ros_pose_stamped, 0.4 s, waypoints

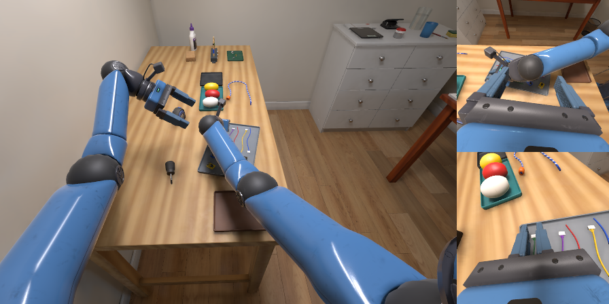R 865 -124 23, 76 -30 -58, -37 -93 -1, 17. L 704 8 213, -17 -81 -56, -96 28 -11, 94. Camera 109 -15 627, 69 -13 -72, -18 -98 0
right_pose: {position: {x: 0.8655, y: -0.1240, z: 0.0235}, orientation: {x: 0.874, y: -0.168, z: 0.448, w: 0.083}}
right_gripper: {position: 0.0170}
left_pose: {position: {x: 0.7043, y: 0.0082, z: 0.2131}, orientation: {x: 0.511, y: -0.720, z: 0.318, w: 0.345}}
left_gripper: {position: 0.0940}

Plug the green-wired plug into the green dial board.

right_pose: {position: {x: 0.8655, y: -0.1242, z: 0.0209}, orientation: {x: 0.874, y: -0.168, z: 0.448, w: 0.083}}
right_gripper: {position: 0.0080}
left_pose: {position: {x: 0.7048, y: 0.0081, z: 0.2127}, orientation: {x: 0.511, y: -0.720, z: 0.318, w: 0.345}}
